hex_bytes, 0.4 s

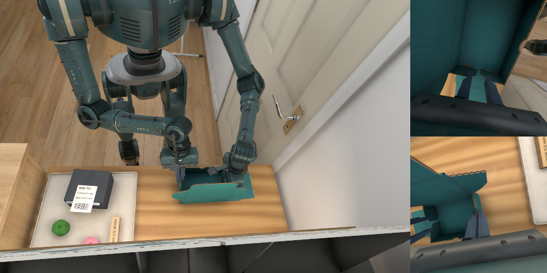R 40 770 326, 10 94 -34, -99 6 -12, 2. L 215 815 348, 1 100 -1, -14 1 99, 28. Base. Camera 875, 14 83 54, 99 -16 0

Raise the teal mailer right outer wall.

7FA7F57F27ED80380BD5F800800800800800800BAD800800800
